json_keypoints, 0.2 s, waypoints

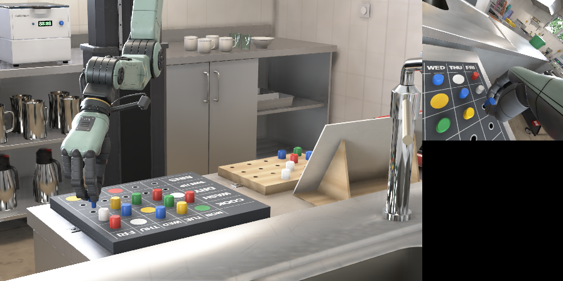R 553 -435 48, 0 1 -100, 64 -77 -1, 12, tips 20 40 148, 31 72 149, 8 70 150, -14 52 68. Camera 1855 -1032 511, -80 55 -24, 57 82 1
{"arm": {"points": [553.4, -436.4, 168.2, 542.9, -423.0, 48.4, 563.3, -447.4, 48.1], "thumb": [19.5, 40.1, 148.2], "index": [30.9, 71.9, 149.4], "middle": [8.5, 70.1, 149.5], "ring": [-13.5, 51.9, 67.7]}}

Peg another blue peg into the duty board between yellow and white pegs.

{"arm": {"points": [553.4, -434.4, 166.8, 547.2, -426.2, 46.8, 560.0, -441.6, 46.8], "thumb": [20.0, 54.6, 143.7], "index": [29.9, 64.4, 147.0], "middle": [7.4, 62.6, 146.0], "ring": [-13.5, 51.9, 66.7]}}
